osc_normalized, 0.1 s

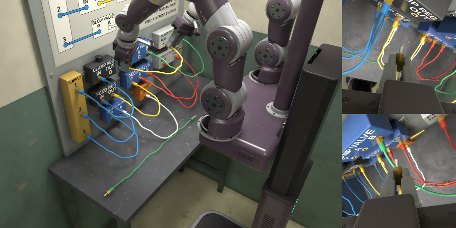R 477 -148 1169, 45 31 -84, -22 -87 -44, 13. L 473 138 1182, 32 -23 -92, 26 -91 32, 13. Base. Camera -219 857 1693, 45 -67 -59, -81 -58 3

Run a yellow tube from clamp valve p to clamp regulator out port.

[0.051, 0.113, -0.010, 0.023, -0.020, 0.081, 1.00, 0.058, 0.066, -0.009, -0.010, -0.066, -0.067, 1.00, 0.000, 0.000, 0.000]
